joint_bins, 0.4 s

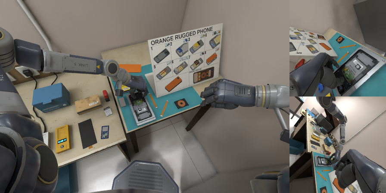R joints 92 69 -81 120 124 -66 -64, 350 -172 222, 23 40 -89, 11 90 43, 0, tips 21 44 80, 17 48 124, 6 43 74, -10 40 66, -22 39 60. L joints 35 97 -124 91 -49 24 133, 476 74 46, 0 -1 -100, -31 95 0, 20, tips 15 -23 124, 15 -71 125, 7 -43 74, -10 -40 66, -22 -39 59. Torso joints 555. Base. Head 6 56. Camera 104 7 604, 55 6 -83, 11 -99 0

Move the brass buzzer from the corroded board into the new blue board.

128 128 128 128 128 128 128 0 128 128 128 128 128 128 128 128 128 128 128 128 128 128 128 141 115 151 132 86 146 156 52 128 128 128 128 128 128 128 128 128 128 128 128 128 128 128 128 128 128 128 128 128
